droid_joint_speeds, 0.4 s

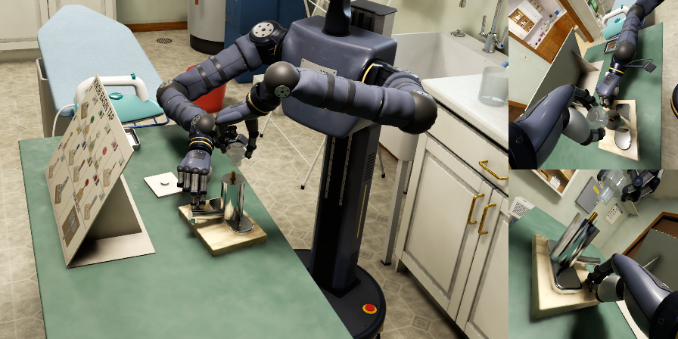R joints 59 27 -70 102 22 -43 46, 604 47 36, 41 32 -85, 67 53 52, 0, tips 16 48 122, 25 53 126, 6 51 126, -10 42 58, -22 42 53. L joints 107 39 -89 78 122 -74 -35, 578 135 215, 0 0 -100, -26 97 0, 41, tips 15 -15 125, 24 -72 125, 6 -71 125, -10 -43 56, -22 -41 51. Torso joints 629. Camera 1540 1026 919, -66 -57 -50, -68 73 6

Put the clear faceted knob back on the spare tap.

[0.00, 0.00, 0.00, 0.00, 0.00, 0.00, 0.00, 1.00, 0.000, 0.000, 0.000, 0.000, 0.000, 0.000, 0.000, 0.000, 0.000, 0.000, 0.000, 0.000, 0.000, 0.000, 0.000, -0.07, 0.02, 0.00, 0.10, -0.04, 0.09, 0.02, 0.73, 0.000, 0.000, 0.000, 0.000, 0.000, 0.000, 0.000, 0.000, 0.000, 0.000, 0.000, 0.000, 0.000, 0.000, 0.000, 0.000]
